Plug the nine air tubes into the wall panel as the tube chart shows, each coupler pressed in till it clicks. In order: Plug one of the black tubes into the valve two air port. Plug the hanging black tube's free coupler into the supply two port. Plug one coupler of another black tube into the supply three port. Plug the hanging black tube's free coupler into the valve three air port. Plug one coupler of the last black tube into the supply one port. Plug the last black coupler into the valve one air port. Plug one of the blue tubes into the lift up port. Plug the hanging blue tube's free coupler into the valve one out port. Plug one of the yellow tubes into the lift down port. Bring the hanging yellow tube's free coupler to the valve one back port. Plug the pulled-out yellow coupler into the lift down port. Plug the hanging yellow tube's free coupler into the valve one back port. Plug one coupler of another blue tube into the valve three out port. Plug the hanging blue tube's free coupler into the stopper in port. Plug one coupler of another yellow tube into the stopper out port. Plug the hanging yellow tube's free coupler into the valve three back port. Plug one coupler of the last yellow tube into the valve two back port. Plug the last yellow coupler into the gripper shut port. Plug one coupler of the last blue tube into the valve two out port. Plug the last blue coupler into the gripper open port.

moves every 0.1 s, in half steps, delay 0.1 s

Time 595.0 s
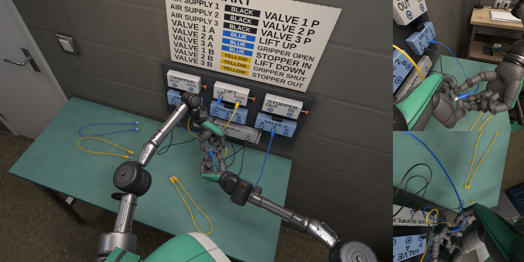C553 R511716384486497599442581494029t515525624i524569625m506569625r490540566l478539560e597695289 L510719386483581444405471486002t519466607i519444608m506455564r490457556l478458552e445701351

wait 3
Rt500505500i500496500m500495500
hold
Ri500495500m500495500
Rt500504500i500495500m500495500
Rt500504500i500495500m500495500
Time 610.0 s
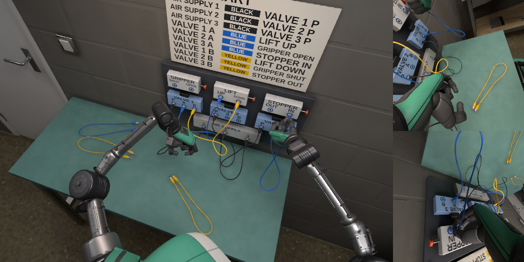C553 R578690401535500594445581520000t515542625i524559626m506548626r490542559l478540553e604688278 L482720385473595486406471485012t517472606i517433608m506457574r490460566l479461560e411702345

hold
hold
Rt500506498i500498499 L500514493499512497500t500497500i500503500
Rt500501499i500501499m501502499r500499501l501500501 L500530488500522493500t501495500i501505500
R499498497t500491500i500506500m501510500r500499504l500500503 L499544483499530490500i501505500
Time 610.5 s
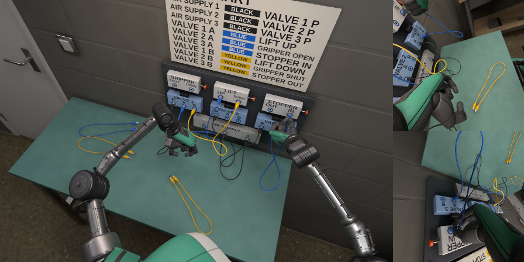C553 R578690401535500594445581520000t515542625i524559625m506548626r490542559l478540553e604688278 L482722384473595487404472491010t517471606i517435608m506457574r490460566l479461560e411703345

R497498491t500484500i500509500m500515500r500500504l500499503 L500548478499536490500t500497500i501505500
R493500478i500508500m500516500r500500504 L500550478499538490500i501505500
R486500462t500491500m500512500l500500502 L500550478498536489500t499499500i500505500e486520493
R481498445t500496500m500506500r500500502 L498552477498536489500t500498500i500505500
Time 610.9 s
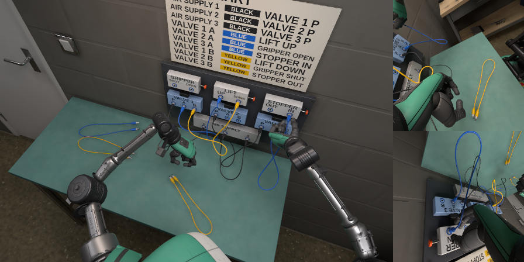C553 R577690398535500594445581520024t515527625i524568625m506565625r490541564l478539557e605688277 L482733380478597493403479516003t517467606i519441608m506457574r490460566l479461560e407709344

R476498434r500500502l501500502e520496458 L498550477499538490500t500497500i500505500
R469502434r500499501e517492459 L500552478499538490500t501496500i501505500
R466506439r500499501 L500552478498536489500t500497500
R463508440l500500501 L499552480498536489500t500497500
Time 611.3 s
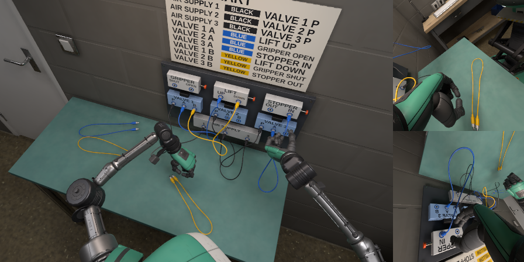C553 R571690385535500594445581521029t515525625i524569625m506569626r490541566l479539559e608688269 L482744376484599497410487542000t518464607i519447608m507457574r490460566l479461560e405713342

R460508440 L498552482499536490500t500497500
R463506443 L499552487499538490500t500496500
R468506450 L500552493498538489500t500495499i500501499
R481504471 L499554497498536489500t500498498i500503498
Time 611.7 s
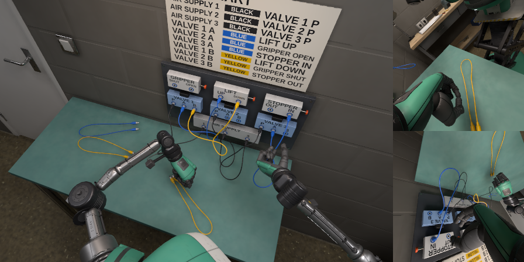C553 R563691372535500594445581521029t515525625i524569625m506569626r490540566l479539559e611688263 L482756373492600500425494565000t517460607i519448608m506457574r490460566l479461560e405719342

L498554499499536490500t501497497i501505497m500500498r500499498l500499498
L498544499500530493500t501495496i501507496m500500497r500500497l501500497
R500500500 L498532499499522494500t501494497m500500497r500500497l501499497
L498518499501512496500m500500497r500500497l501499497
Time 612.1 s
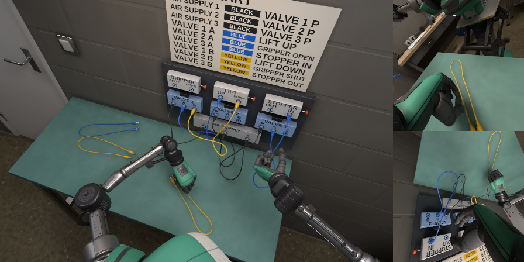C553 R562692370535500594445581520029t515525625i524569625m506569626r490540566l479539559e611688262 L482766372499600500442499581000t518460606i519450607m507457572r490460564l479461557e408724342

L500508500501506498500m500500497r500500497
L500502500m500500497r500500497l500500498
Lm500500497r500500497l500500498
Lm500500497l500500498
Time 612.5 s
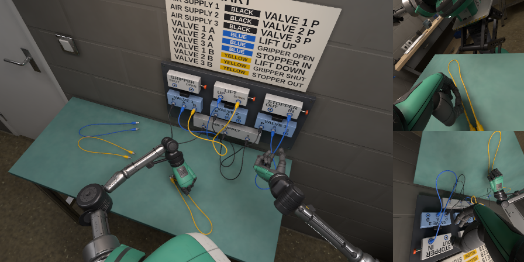C553 R562692370535500594445581520029t515525625i524569625m506569626r490540566l479539559e611688262 L482768372500600500446500584000t518460606i519450607m507457568r490460560l479460554e409725342

Lm500500497r500499497l500499498
Lm500500497l500499498
Lm500499498
Lm500499498r499499499l500499499
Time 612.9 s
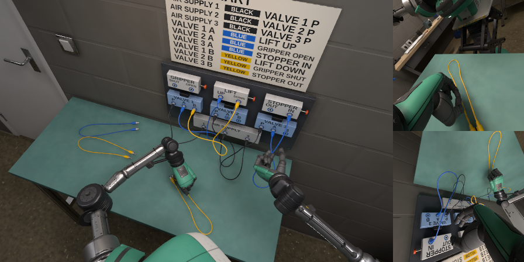C553 R562692370535500594445581520029t515525625i524569625m506569626r490540566l479539559e611688262 L482768372500600500446500584000t518460606i519450607m507457564r490459557l479459552e409725342

Lm500499499
Lr499499499
Lr500498499
hold
L498502499
L498516499
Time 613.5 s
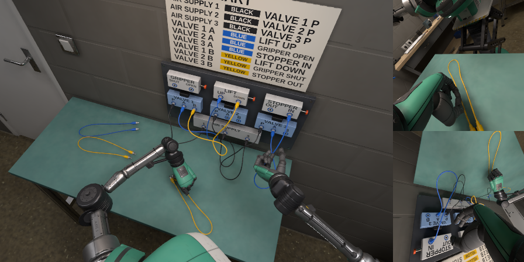C553 R562692370535500594445581520029t515525625i524569625m506569626r490540566l479539559e611688262 L482768372500600500445500584000t518460606i519450607m507455563r490457556l478458551e409725342

L498528499
L498532499e498504499
L497526501
L497520505
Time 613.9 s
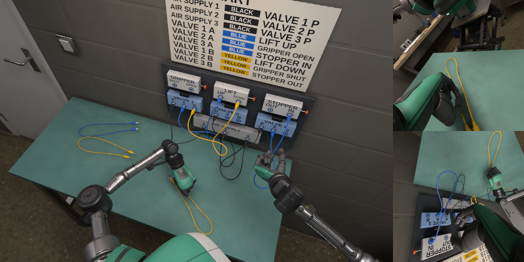C553 R562692370535500594445581520029t515525625i524569625m506569626r490540566l479539559e611688262 L482773372500600500446500584000t518460606i519450607m507455563r490457556l478458551e408726342

L495516508
L490508515
L485502519
L483500522
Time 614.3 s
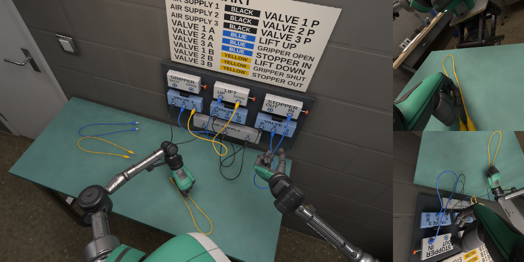C553 R562692370535500594445581520029t515525625i524569625m506569626r490540566l479539559e611688262 L481776374500600500445500584000t518460606i519450607m507455563r490457556l478458551e409727342

L483500522i501506497
L487498520
L488498518
L489500517i501506496
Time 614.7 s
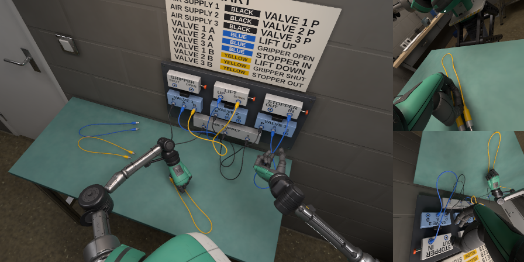C553 R562692370535500594445581520029t515525625i524569625m506569626r490540566l479539559e611688262 L477776379500600500445500584000t518460606i519450607m507455563r490457556l478458551e410727342

L489500517
L490500515i501505497
L488500514
L488500514
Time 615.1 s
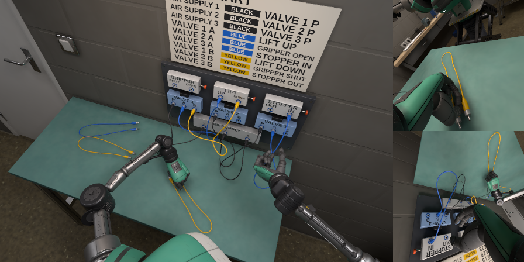C553 R562692370535500594445581520029t515525625i524569625m506569626r490540566l479539559e611688262 L475776383500600500445500584000t518460606i519450607m507455563r490457556l478458551e411726343

L488500514
L486500515
L484500513
L482500505
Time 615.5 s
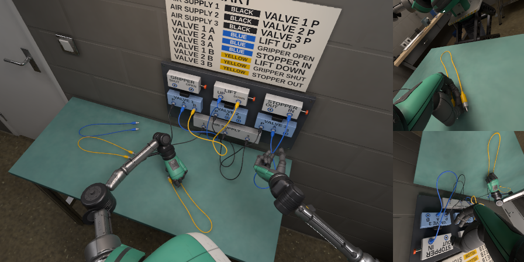C553 R562692370535500594445581520029t515525625i524569625m506569626r490540566l479539559e611688262 L472776386500600500445500584000t518460606i519450607m507455563r490457556l478458551e412726343

L482500495
L480500487
L478500486
L477500485
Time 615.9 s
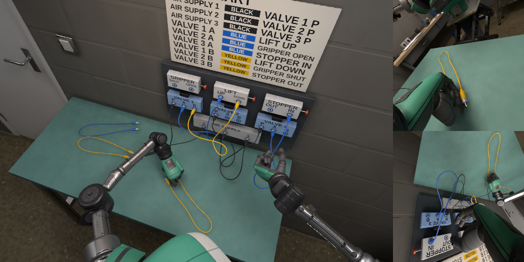C553 R562692370535500594445581520029t515525625i524569625m506569626r490540566l479539559e611688262 L468776385500600500445500584000t518460606i519450607m507455563r490457556l478458551e409726342

L475500484
L475500484
L477500485
L480498487
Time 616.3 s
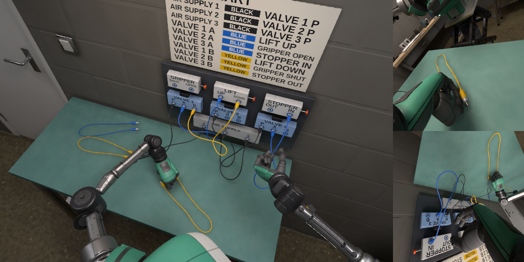C553 R562692370535500594445581520029t515525625i524569625m506569626r490540566l479539559e611688262 L464776383500600500445500584000t518460606i519450607m507455563r490457556l478458551e403725339

L485498490e486490493
L496494495
L506488499
L511476502
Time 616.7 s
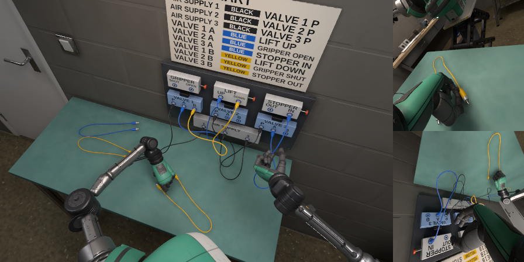C553 R562692370535500594445581520029t515525625i524569625m506569626r490540566l479539559e611688262 L460776380500600500445500584000t518460606i519450607m507455563r490457556l478458551e400724338

L513460506
L512444508
L510438507
L507460504
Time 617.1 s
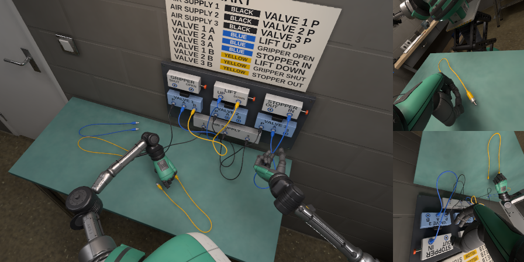C553 R562692370535500594445581520029t515525625i524569625m506569626r490540566l479539559e611688262 L462768381500600500445500584000t518460606i519450607m507455563r490457556l478458551e402722339

L502484501
hold
hold
hold
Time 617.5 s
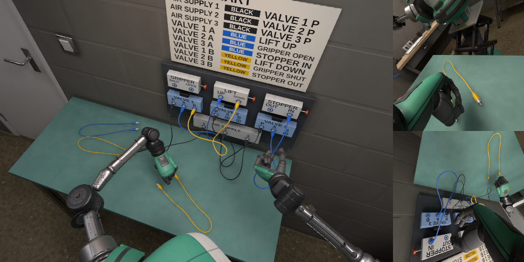C553 R562692370535500594445581520029t515525625i524569625m506569626r490540566l479539559e611688262 L463763382500600500445500584000t518460606i519450607m507455563r490457556l478458551e403721340

R477508499500492500500 L503500502500488500500
R452520497500482500500 L504500505500478500500t500498498i500500498m500500502r500501502l500501501
R433528497502476501500 L505500508500470500500t500506500i499491500m500500504r500503506l501501503
R425532499503472499500e495502516 L503500509500464500500t500511501i498485501m499501509r500502508l501502507
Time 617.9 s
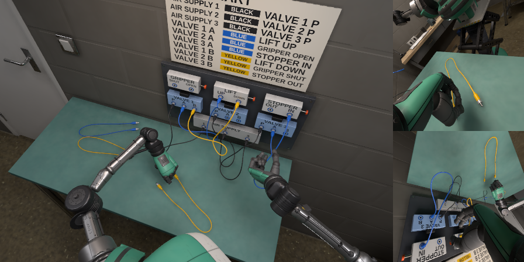C553 R555695370527500596443581516029t515525625i524569625m506569626r490540566l479539559e611689263 L464763382500600500437500578000t517460606i519449607m507455564r490457557l478459552e402721339

R422534499503472499500 L505500510500462500500t500512502i498487501r500501507l500501504
R421532496503470499500 L505500510501462498500t500508502e477492485
R421534496500470500500 L506500509501462498500t500503500m500500502r500500502l500500502
R423534497500470500500 L506498509501462498500i500499500m500500502
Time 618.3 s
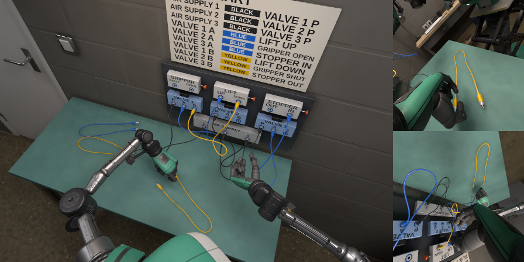C553 R537702370506498600441581505029t515525625i524569625m506569626r490540566l479539559e610690267 L465763385500600500418500557012t517472608i517434608m506456572r490459565l478460556e398721337

R427530498502472501500 L505500510500462500500t500500499
R438526500502476501500 L505500510500462500500
R462516499500486500500 L505500508500462500500l500501501
L506498509501462498500
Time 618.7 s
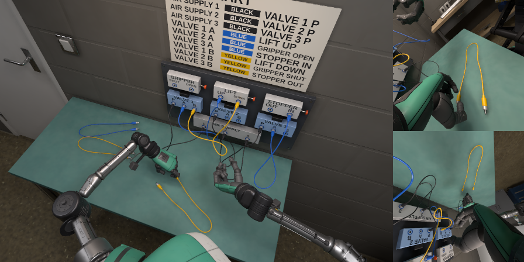C553 R522708370488497599441581495029t515525625i524569625m506569626r490540566l479539559e607692274 L466763387500600500405500532012t518472607i517434608m506457574r490459566l478460559e393720334

L506498509501462498500
L506498509500462500500
L506500509500462500500l501500500
L505500510503462499500
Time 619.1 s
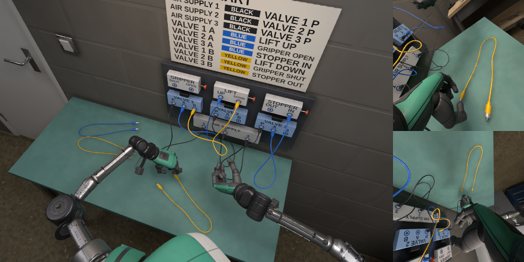C553 R521708370487497599441581494029t515525625i524569625m506569626r490540566l479539559e607693275 L468763389500600499400500503012t517472607i517434608m506457574r490459566l478461559e390719331

R500500500 L505500510503462499500
L506498509500462500500
L505498508500462500500
L506498509500462500500
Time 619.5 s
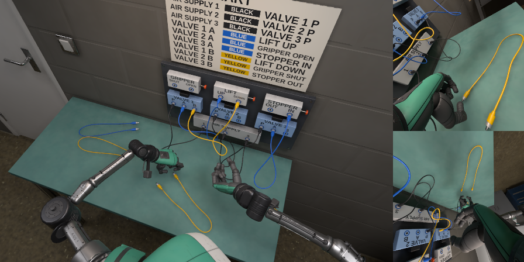C553 R521708370487498599441581494029t515525625i524569625m506569626r490540566l479539559e607693275 L469763391500600499403500475012t517472607i517434608m506457574r490459566l479461559e387718328

L506500509500462500500
L506500509500464500500e495490497
L505500508503472499500
L504498505503480499500
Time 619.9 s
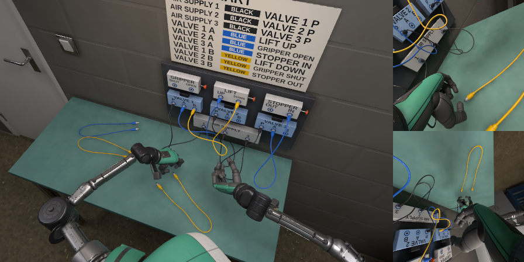C553 R521708370487498599441581494029t515525625i524569625m506569626r490540566l479539559e607693275 L470763393500600499412500452012t517472607i517434608m506457574r490459566l479461559e386717327

L502500501500488500500
L500500500500494500500
hold
hold
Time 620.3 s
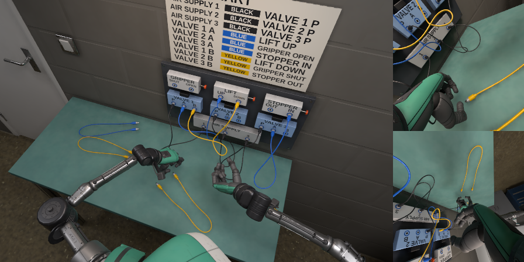C553 R521708370487498599441581494029t515525625i524569625m506569626r490540566l479539559e607693275 L471763393500600500418500443012t517472607i517434608m506457574r490459566l479461559e385716327

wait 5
L504518498
L508536495
L509544497
L509542497
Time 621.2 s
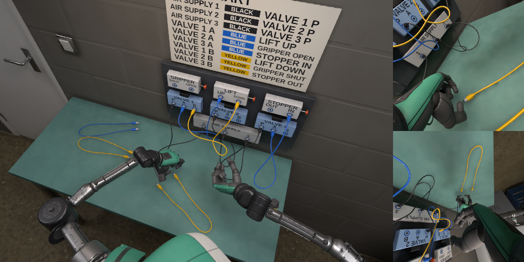C553 R521708370487498599441581494029t515525625i524569625m506569626r490540566l479539559e607693275 L471767393500600500417500444012t517472607i517434608m506457574r490459566l479461559e386717327

L505538496
L501530498
L498522499
L500516500
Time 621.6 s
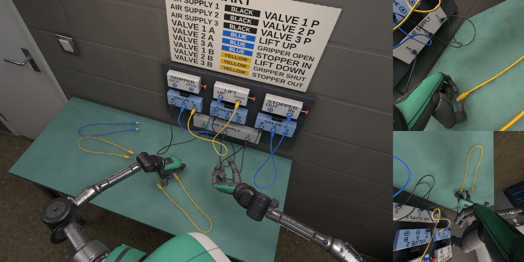C553 R521708370487498599441581494029t515525625i524569625m506569626r490540566l479539559e607693275 L473775393500600500417500444012t517472607i517434608m506457574r490459566l479461559e386720327

L500510500499500502500
L498506499499500502500
hold
hold
